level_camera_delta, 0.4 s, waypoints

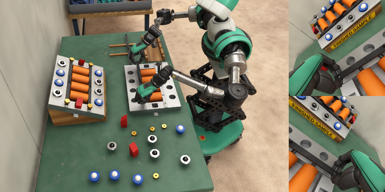R -45 992 1321, -1 100 0, -99 -1 -13, 11, tips 15 33 124, 24 60 125, 6 60 125, -10 43 56, -22 41 51. L -4 989 982, 0 100 0, 99 0 13, 11, tips 15 -34 124, 24 -60 125, 6 -60 126, -11 -42 56, -22 -42 51. Base. Camera 1061, 0 70 72, 100 0 0

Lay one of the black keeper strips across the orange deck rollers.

R499505500500500500489t501512496i499495498m500494498r500500500l501500501 L503508501500500500489t501487496i499505498m500507497r500500500l501501501 B500500500
